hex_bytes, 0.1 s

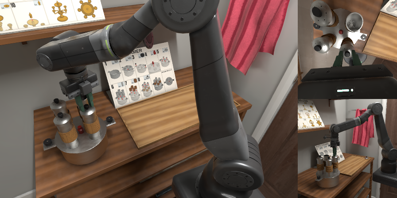R -230 436 502, 0 100 0, 68 0 73, 27. Base. Camera 703, 0 63 78, 100 1 0

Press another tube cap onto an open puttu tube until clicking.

7D785A78D800800800C08800800800
